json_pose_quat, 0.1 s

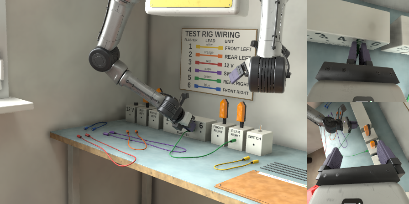R 237 -118 290, 41 68 -61, 80 -59 -12, 94. L 340 111 59, 75 -33 -58, -40 -92 0, 11. Base. Camera -1318 -388 456, 91 37 -17, 38 -92 2
{"right": {"position": [0.237, -0.118, 0.290], "rotation": [0.246, -0.811, -0.381, -0.368], "gripper": 0.094}, "left": {"position": [0.340, 0.111, 0.059], "rotation": [0.094, 0.869, -0.183, 0.450], "gripper": 0.011}, "base": [0.000, 0.000, 0.000]}

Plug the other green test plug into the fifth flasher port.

{"right": {"position": [0.239, -0.119, 0.291], "rotation": [0.246, -0.811, -0.382, -0.369]}, "left": {"position": [0.351, 0.107, 0.062], "rotation": [0.095, 0.864, -0.181, 0.459], "gripper": 0.000}}
